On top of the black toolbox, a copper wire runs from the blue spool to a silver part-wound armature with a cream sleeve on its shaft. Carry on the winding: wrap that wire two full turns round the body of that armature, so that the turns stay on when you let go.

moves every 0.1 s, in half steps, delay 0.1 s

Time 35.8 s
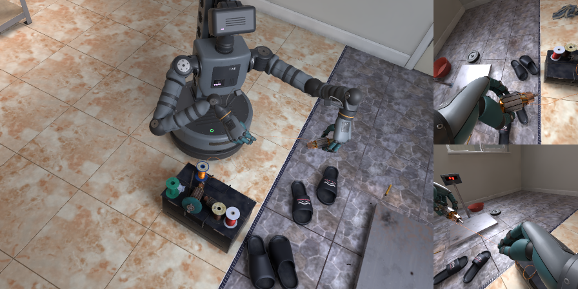C551 R563791492572569502515487402000t517544625i525549625m507548626r490543556l478542551e467796507 L636778484478594524490473596035t516478624i524427625m505430625r490457556l478458551e629762547

hold
L503496501
hold
hold
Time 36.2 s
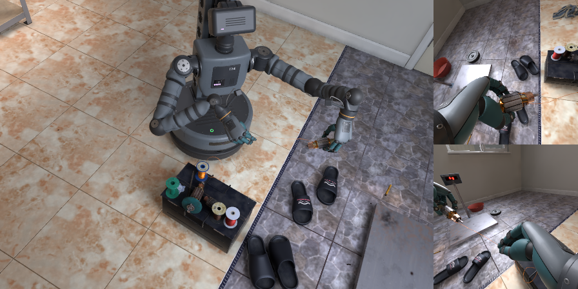C551 R563791492572569502515487402000t517544625i526550626m507548626r490543556l478542551e467796507 L636778484478594524490473596035t516478624i524427625m505430625r490457556l478458551e629762547

hold
hold
hold
hold
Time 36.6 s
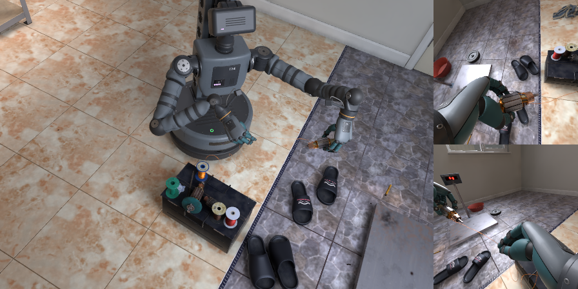C551 R563791492572569502515487402000t517545625i526550626m507548626r490543556l478542551e467796507 L637778484478594524489473596035t516478624i524427625m505430625r490457556l478458551e629762547

hold
Lt500469490m501512496
hold
hold
R497496499493502503500 L499500503502500499500
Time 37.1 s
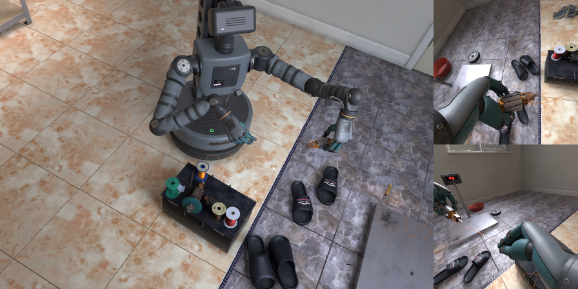C551 R563791492572569502515487402000t517545625i526550626m507548626r490543556l478542551e467796507 L637778484478594524489473596035t515478624i524427625m506430625r490457556l478458551e629762547

R496492495486502509500 L501506502504500500500
R497490493480502514500 L501514502509502500500
R497486488475502518500 L500520504512502501500
R497486488472500520500 L497522508512502501500
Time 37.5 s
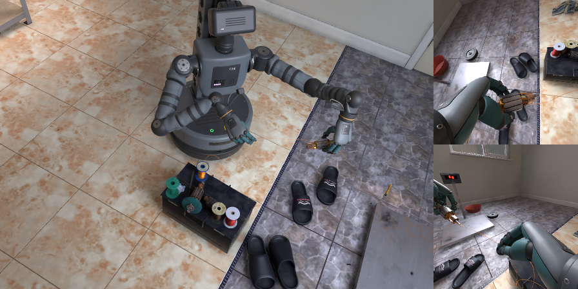C551 R563790490567574493515477404000t517545625i526550626m507548626r490543556l478542551e469794505 L637780484478593529490468594035t515478624i524427625m506429625r490457556l478458551e629761546

R497486488471498518500 L495524513512502501500
R497486488470496516500 L494524516512502501500
R497486488470496516500e498478490 L494524520511502499500
R495486489469494515500e492480493 L491524522511502499500
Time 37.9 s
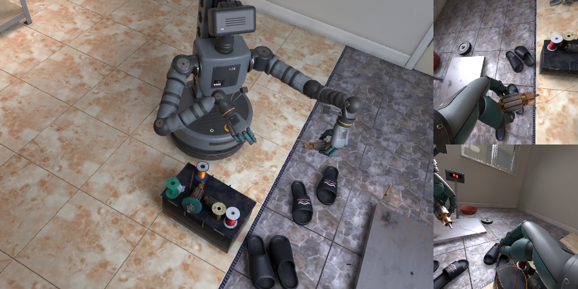C551 R562787487557579477521459411000t517545625i526550625m507548626r490543556l478542551e472790502 L636786487477590537492460591035t515478624i524427625m506429626r490457556l478458551e628763546

R495488489468492511500e487488500 L488524526512502501500e510512515
R497490488469490508500e479492503 L486522527512502501500e514506520
R497488488469490508500 L483522526512502501500e511506519
R495490489468488506500 L479526526512502501500e510508517
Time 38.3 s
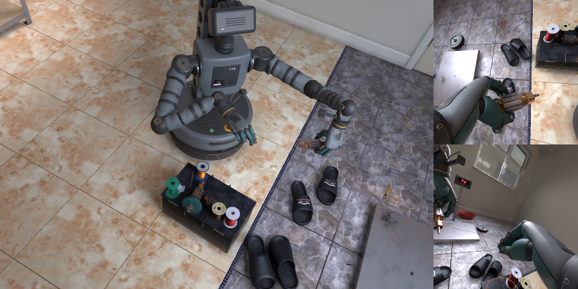C551 R562785484552576462530442425000t517545625i526550625m507548626r490543556l478542551e469787501 L633792492478587545493453588035t515478624i524427625m506429626r490457556l478458551e631766549

R495490489469486504500 L477528526512502501500e512506521
R497492488470484503500 L473528528510502502500e513508523
R497492488470482503500 L468530531510500502500e513510523
R497492488472480502500 L463532533510500502500e513508523
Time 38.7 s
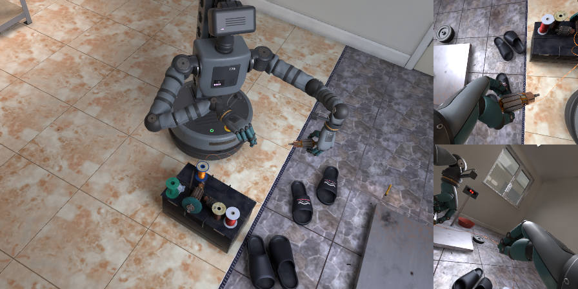C551 R561783481554568450540427444000t517544625i526550625m507548626r490543556l478542551e462785503 L628798498478583551494446584035t514478624i524427625m506429626r490457556l478458551e633768554

R497494488474478501500 L458532533510502502500e511508523
R495494489476476500500 L454530533510502502500
R495494489478474500500 L450528535510502502500
R497494488479472497500 L447524534509502500500
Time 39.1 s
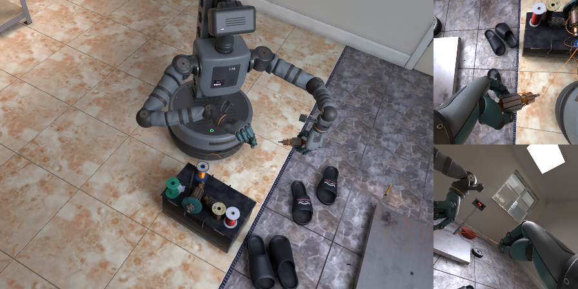C551 R561781478562559448548419466000t517544625i526550625m507548626r490543556l478542551e454784507 L618805505477579557496440580035t514478624i524427625m506429626r490457556l478458551e636770559

R497494488482470495500 L444522531509502500500t503469490m500514495
R495496489484470494500 L439518529512502501500
R494496487487470491500 L438514527510502502500e497502493
R496496486490468489500 L437510526509502500500e497496493
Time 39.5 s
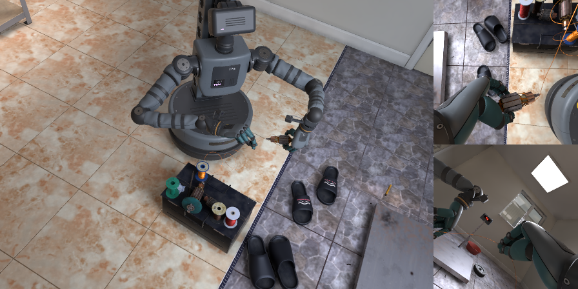C551 R561780476574550455550414488000t517544625i526550625m507548626r490543556l478542551e448784510 L606810511478574563497435576035t514478624i524427625m507429626r490457556l478458551e636774561

R498496486492468488500 L438504523509500500500e493500486
R496498486496470486500 L439500520510500502500e491500480
R496500486499470483500 L442494517510502502500e488492475
R496498486502470481500 L441488515510502502500e487488473
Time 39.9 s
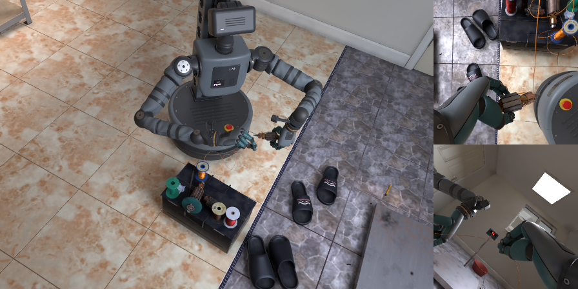C551 R561780473587540472543410503000t517544625i526550625m507548626r490543556l478542551e451792513 L592811516478570568497430571035t514478624i524427625m507429626r490457556l478458551e635774558

R498500486504472480500 L444486513507502501500e487486473
R498500487507474481500 L445484511507502501500e483486468
R499498489508474480500 L446480508509502500500e479488466
R498498487510474480500 L448478507509502500500e479482466
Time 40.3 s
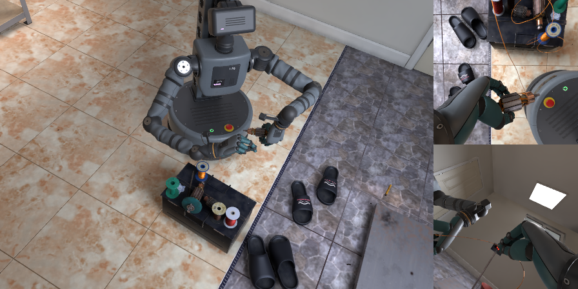C551 R561779471596528493528404507000t517544625i526550625m507548626r490543556l478542551e459799512 L580808518478565573498425567035t514478624i524427625m507429626r490457556l478458551e632770552

R498500487513476481500 L451478503507502501500e481476469
R499500489516478482500 L452476501508500503500t504469490m499514495e476482467
R499500489517478481500 L452472501508500503500e469484464
R501502488517478481500 L453472498509502500500e471482467
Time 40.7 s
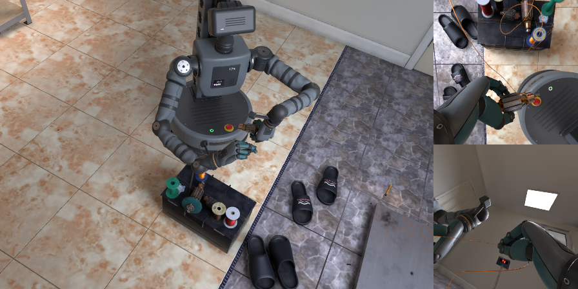C551 R561779469598512513512401500000t517544625i526550625m507548626r490543556l478542551e469801509 L569803519478560577499421562035t515478624i524427626m506429626r490457556l478458551e627766545

R501502488518478482500 L455472495507502501500e468470466
R500502491521480483500 L456474492507500501500
R500502491521482483500 L459474493507500501500
R501502493515486486500 L468476493505502502500
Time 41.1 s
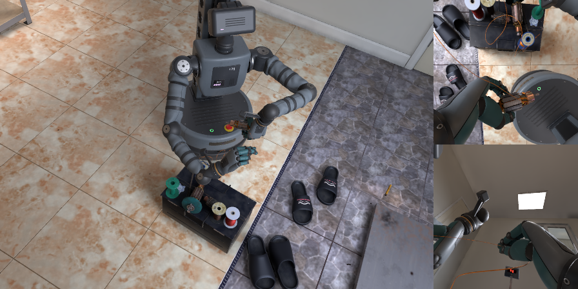C551 R561779467595495529499401486000t517545625i526550625m507548626r490543556l478542551e480801507 L559798517479555581500418557035t515477624i524427626m506429626r490457556l478458551e620761537

R502500495511490490500 L477482493503502501500e480482485
R502498499506494495500 L488492497503500501500
hold
Ri496492497 L501498502
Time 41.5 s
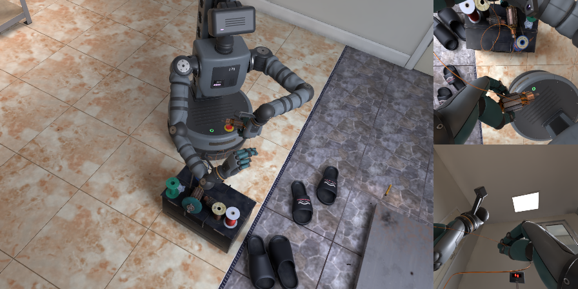C551 R561779466593487535494403478000t517545625i526550625m507548626r490543556l478542551e487800506 L555795516479553582501416554035t515477624i524427626m506429626r490457556l478458551e616758533

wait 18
Lt502470490i498520494
hold
hold
hold
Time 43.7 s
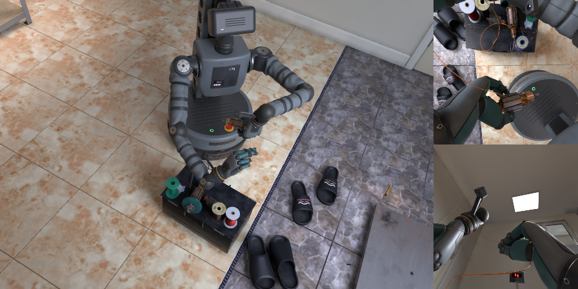C551 R561779466593487535494403478000t516544625i525550626m507548626r490543556l478542551e487800506 L555795516479553582501416554035t515477624i524427625m506429626r490457556l478458551e616758534

hold
hold
hold
hold
hold
hold
hold
hold
hold
hold
hold
hold
hold
hold
hold
hold
Lt502470490m500515494
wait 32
R501490502505498497500 L492502502501500506500
R504480503511496495500 L483506506501500515500
R504472505517494494500 L476506509500502524500
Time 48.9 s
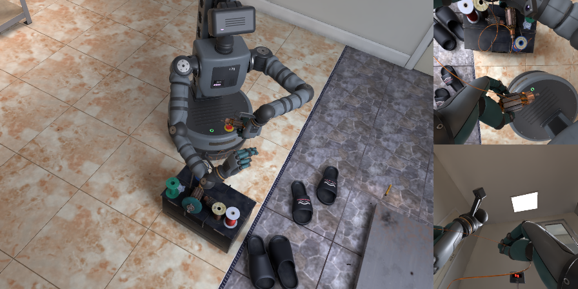C551 R561778466592485535493403475000t516544625i525550626m507548626r490543556l478542551e487801506 L554795516477552582504416554035t515478624i524427625m506429625r490457556l478458551e616759534

R504470505521490492500 L472502511498502529500
R503474505525488492500 L476496509498500532500
R503480507528488493500 L482490509497500530500
R503484505531488494500 L486486509495500527500
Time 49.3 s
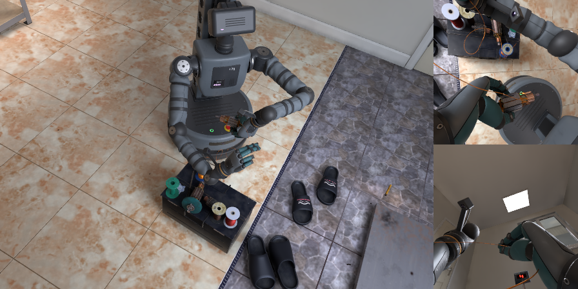C551 R562772467588474539491409458000t516544625i525550626m507548626r490543556l478542551e486803508 L548796518467547582522420555035t515478624i524427625m506429625r490457556l478458551e619765536

R503488507531486494500 L489482510496502524500
R502490508528484493500 L494480510498502523500
R502490508528484493500 L494480510497504521500
R504488509528484493500 L496480511497504521500
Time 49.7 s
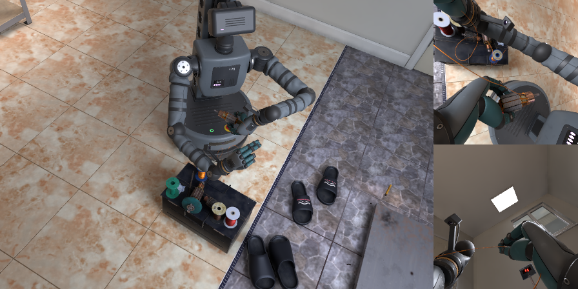C551 R562769468583461541494421438000t516544625i525550626m507548626r490543556l478542551e485806511 L546792520460543581537427557035t515478624i524427625m506429625r490457556l478458551e622769539

R504490509526484494500 L497480512499504521500
R504490509526484494500 L498480514500504520500
R504492509528484493500 L498478514500506518500
R502490508528484493500 L498478514500506518500
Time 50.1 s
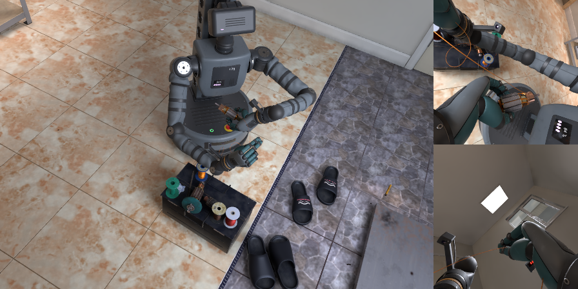C551 R563766470576449541499436423000t516544625i525550626m507548626r490543556l478542551e484809513 L545788523457538582549434557035t514478624i524427625m506429625r490457556l478458551e624772542

R502490508526484494500 L500478513500506520500
R502490508525484492500 L502478514502506519500
R504492509525482492500 L502476514502506519500
R504490509525482492500 L501476515502506519500e507504510
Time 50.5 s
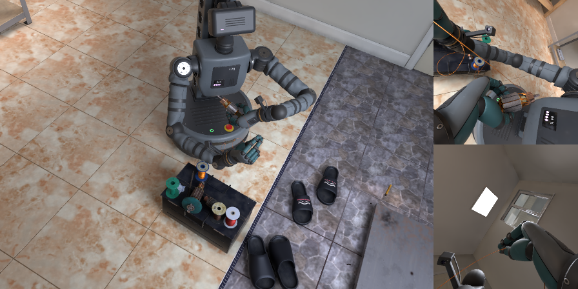C551 R564764471568437538507453412000t516544625i525550626m507548626r490543556l478542551e483812516 L545783526456532584561441554035t514478624i524427625m506429625r490457556l478458551e625774544

R502492510525482492500 L502476514502506519500t505469490e507504510
R502492510526482490500 L502476514501506517500e504510509
R504492509526482490500 L505476515501506517500
R504490509524482491500 L505476515502506519500
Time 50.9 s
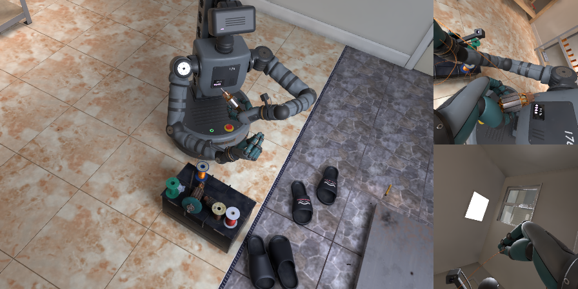C551 R564762473558426533517471406000t516544625i525550626m507548626r490543556l478542551e483814519 L545778529456525586570450551035t514478624i524427625m506429625r490457556l478458551e627776546

R504490509524482491500 L504478514502506519500
R506490508525484488500 L503478512502504519500
R508488507523484487500 L503478512501504517500
R507492506520488491500 L504482509501502515500
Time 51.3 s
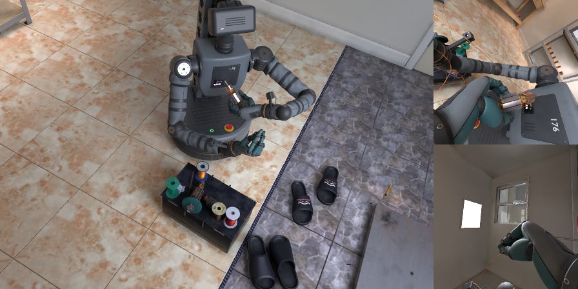C551 R565760475548416525528488405000t516544625i525550626m507548626r490543556l478542551e485816523 L547773532456517588579460547035t514478624i524427625m506429625r490457556l478458551e627779548

R504494503514492493500 L504484505501500511500
R502498499507496497500 L501490502501500506500
hold
L498498501
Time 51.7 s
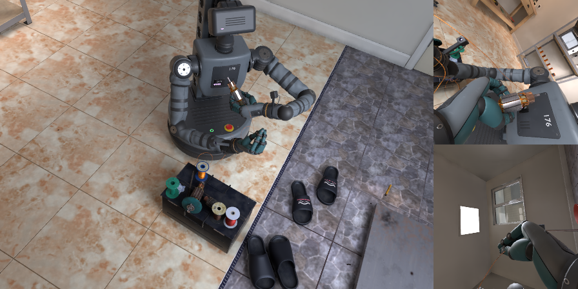C551 R566759475543412519533495406000t516544625i525550626m507548626r490543556l478542551e487818525 L547770532455514588581465547035t514478624i524427625m506429625r490457556l478458551e628780550

Lt506469490i497519495m500515494
hold
hold
hold
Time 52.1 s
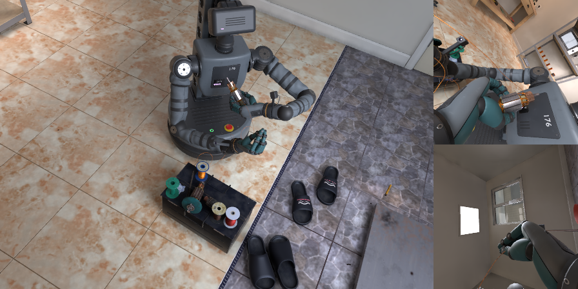C551 R566759474543412520533495406000t516544625i525550626m507548626r490543556l478542551e487818525 L547770532455514588581465547035t515478624i523427625m506430625r490457556l478458551e628780550

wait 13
Lt503469490
hold
hold
hold
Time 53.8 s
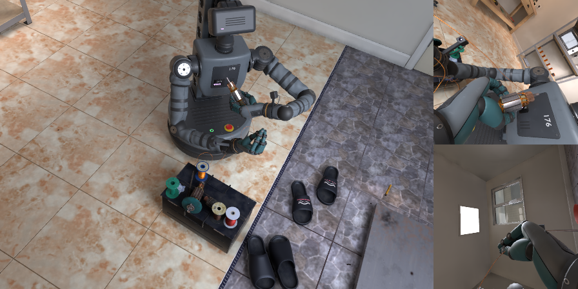C551 R566759474543412520533495406000t516544625i525550626m507548626r490543556l478542551e487818525 L547770532455514588581465547035t515478624i523427625m506430625r490457556l478458551e628780550

hold
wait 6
R500498496
R501498488
R502500486
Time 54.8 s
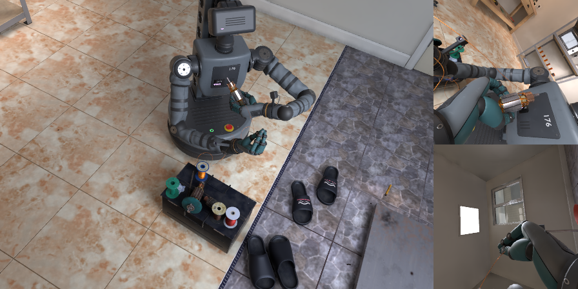C551 R566758474543412520533495406000t516544625i525550626m507548626r490543556l478542551e487818525 L547770532455514588581465547035t514478624i523427625m506430625r490457556l478458551e628780550

R503500483
R503498483
R504500485 L499498503
R502500490
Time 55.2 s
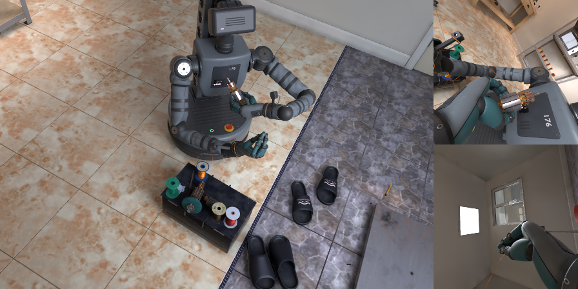C551 R567759470543412520533495406000t516544625i525550626m507547626r490543556l478542551e488816522 L547770532455514588581465547035t514478624i523427625m506429625r490457556l478458551e628780550

hold
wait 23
Li499518496
hold
hold
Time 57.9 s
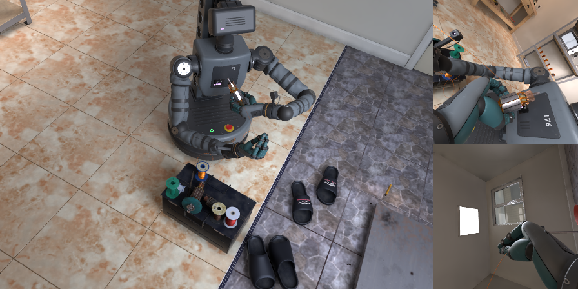C551 R567759469543412519533495406000t516544625i525550626m507547626r490543556l478542551e489815521 L547770532455514588581465547035t514478624i523427625m506429625r490457556l478458551e628780550

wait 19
Lt505469490m500516493
hold
hold
hold
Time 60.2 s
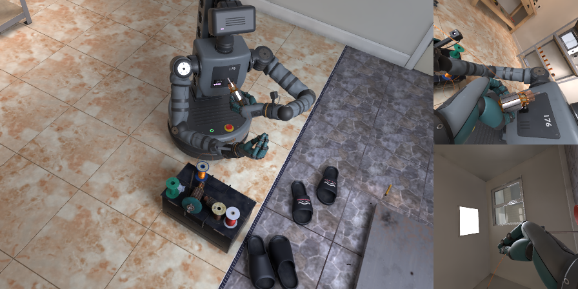C551 R567759469543412519532495406000t516544625i525550626m507547626r490543556l478542551e489815521 L547770532455514588581465547035t515478624i523427625m506429625r490457556l478458551e628780550

hold
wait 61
R499490494499500498500 L498486496495496504500
R498482486501502497500 L498474487493490508500
R497482479504504494500 L503458479491482513500
